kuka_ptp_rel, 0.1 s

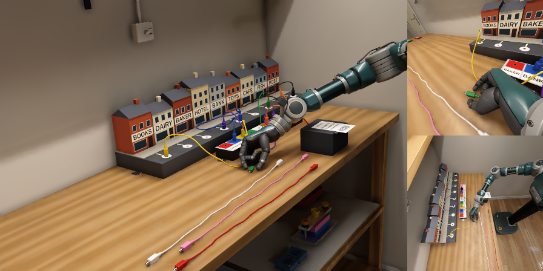R joints 63 27 -93 77 100 -18 23, 575 105 14, -27 66 -70, 93 37 0, 12, tips 15 27 124, 15 66 125, 6 44 74, -10 40 66, -22 39 60. Torso joints 694. Base. Camera -161 1148 550, 62 -71 -32, -77 -64 -8

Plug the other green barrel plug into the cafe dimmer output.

PTP_REL {A1 -0.26, A2 -0.13, A3 0.33, A4 -0.37, A5 0.31, A6 -0.19, A7 -0.61}
GRIP(5.9)
